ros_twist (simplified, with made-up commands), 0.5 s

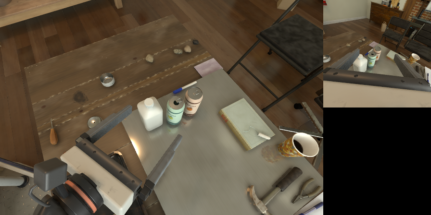R 645 519 314, 30 87 -40, 95 -30 6, 128. Camera 702 411 652, -12 42 -90, 96 28 0

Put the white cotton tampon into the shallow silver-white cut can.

twist: {linear: {x: 0.160, y: 0.063, z: -0.077}, angular: {x: -0.24, y: 0.18, z: -0.60}}
gripper: {position: 0.055}
